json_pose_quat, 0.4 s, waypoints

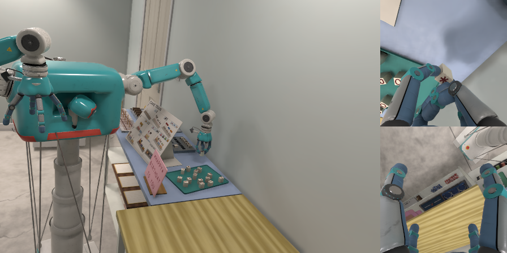R 442 -197 442, 0 0 -100, 0 100 0, 126, tips 0 -73 123, 72 0 123, 0 72 123, -72 0 123. L 170 693 79, 1 1 -100, -94 35 0, 0, tips 0 -24 80, 15 0 124, 0 5 96, -15 0 125. Base. Camera 1288 -327 759, -73 59 -34, 58 80 15
{"right": {"position": [0.442, -0.197, 0.442], "rotation": [0.001, 0.000, -1.000, 0.000], "gripper": 0.126, "thumb": [0.000, -0.073, 0.123], "index": [0.072, 0.000, 0.123], "middle": [0.000, 0.072, 0.123], "ring": [-0.072, 0.000, 0.123]}, "left": {"position": [0.170, 0.693, 0.079], "rotation": [0.006, -0.572, 0.820, 0.002], "gripper": 0.000, "thumb": [0.000, -0.024, 0.080], "index": [0.015, 0.000, 0.124], "middle": [0.000, 0.005, 0.096], "ring": [-0.015, 0.000, 0.125]}, "base": [0.000, 0.000, 0.000]}

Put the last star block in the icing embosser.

{"right": {"position": [0.443, -0.197, 0.441], "rotation": [0.000, 0.000, -1.000, 0.000]}, "left": {"position": [0.051, 0.722, 0.080], "rotation": [0.004, -0.595, 0.804, 0.006], "thumb": [0.000, -0.023, 0.085], "index": [0.003, 0.000, 0.117], "middle": [0.000, 0.012, 0.085], "ring": [-0.002, 0.000, 0.119]}}
